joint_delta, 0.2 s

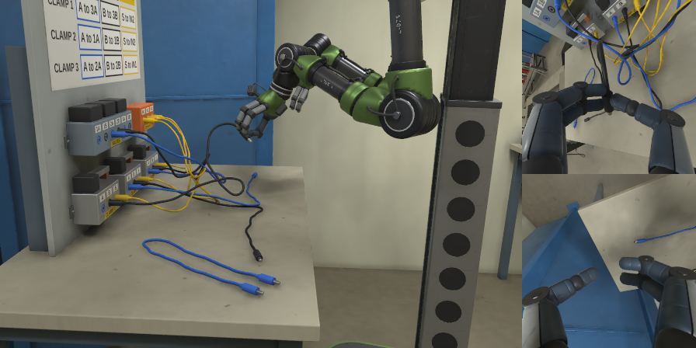R joints 6 -17 137 -37 -95 -102, 400 -311 222, 34 2 -94, -3 100 1, 26, tips 0 -22 130, 12 21 130, -12 21 131. L joints -27 -16 131 -6 -91 95, 428 173 209, 52 55 -65, 0 -77 -64, 5, tips 0 10 127, 12 -12 131, -12 -12 131. Torso joints 770. Base. Camera 23 1288 405, 29 -92 -25, -95 -30 1

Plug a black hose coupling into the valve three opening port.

R500500500500500500499t500500500i500500500m500500500 L511505488463470283495t500494497i500505497m500508496
